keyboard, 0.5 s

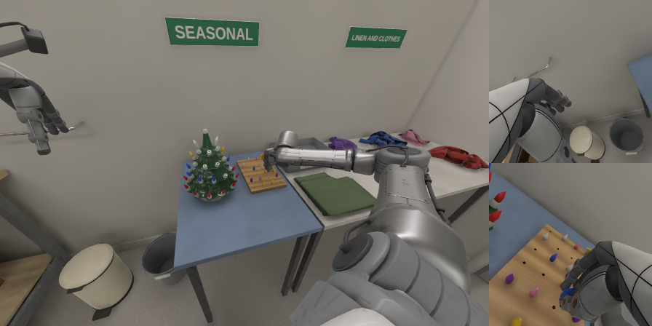R 128 492 702, -2 100 1, -25 -2 97, 3, tips 17 42 133, 25 65 135, 6 58 133, -11 44 64. L -407 143 321, 0 100 0, 61 0 -80, 104, tips 9 10 133, 25 -112 135, 6 -113 135, -11 -113 131. Base. Head -37 33. Camera 587, 0 55 84, 100 0 0

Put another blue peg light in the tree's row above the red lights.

R> a58 r40 s56 i4 e16 j7 x3 thumb 0 5 -2 index 0 -4 -2 middle 0 -1 0 ring 0 3 -3
